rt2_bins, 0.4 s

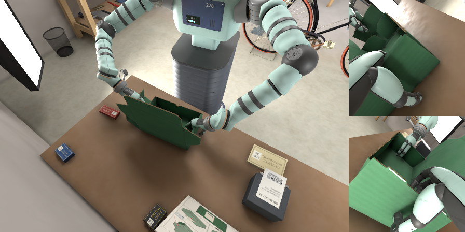R 490 -144 78, 1 17 -99, 19 97 16, 35, tips 12 6 92, 13 70 92, 5 38 64. L 474 135 14, 8 -6 -100, 3 100 -6, 36, tips 12 -15 104, 18 -63 105, 4 -64 106. Base. Camera 878 252 761, -49 -27 -83, -42 90 -5

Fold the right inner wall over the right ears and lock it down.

0 129 159 148 100 128 127 165 128 130 127 128 128 128 128 127 127 128 128 128 128 128 128 135 129 128 128 128 128 128 128 128 128 128 128 128
